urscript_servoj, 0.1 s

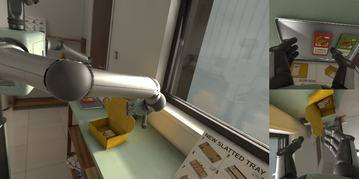R joints 97 51 -106 83 -40 48 -37, 613 -159 308, 0 82 -58, -100 1 1, 60, tips 0 -39 145, 23 38 147, 0 38 147, -23 38 147. L joints 87 87 -111 88 -66 1 16, 382 608 88, 1 -1 -100, -26 97 -1, 94, tips 0 56 145, 23 -55 146, 0 -55 146, -23 -55 147. Torso joints 831. Base. Camera 344 -881 669, 30 90 -31, 95 -27 15
servoj([1.6964, 0.8942, -1.8492, 1.4533, -0.6945, 0.8440, -0.6457]) # right
rq_move(134) # right
set_thumb([0.000, -0.039, 0.145]) # right
set_index([0.023, 0.038, 0.147]) # right
set_middle([0.000, 0.038, 0.147]) # right
set_ring([-0.023, 0.038, 0.147]) # right
servoj([1.5231, 1.5106, -1.9337, 1.5322, -1.1520, 0.0166, 0.2847]) # left
rq_move(66) # left
set_thumb([0.000, 0.056, 0.145]) # left
set_index([0.023, -0.055, 0.146]) # left
set_middle([0.000, -0.055, 0.146]) # left
set_ring([-0.023, -0.055, 0.147]) # left
set_torso([0.831])
set_base([0.000, 0.000, 0.0000])

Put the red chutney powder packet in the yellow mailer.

servoj([1.6927, 0.8930, -1.8506, 1.4506, -0.6920, 0.8442, -0.6482]) # right
rq_move(133) # right
servoj([1.5340, 1.4717, -2.0483, 1.4039, -1.0469, 0.0784, 0.1994]) # left
rq_move(65) # left
set_thumb([0.000, 0.057, 0.145]) # left
set_ring([-0.023, -0.054, 0.147]) # left
set_torso([0.833])
set_base([0.000, 0.000, 0.0003])
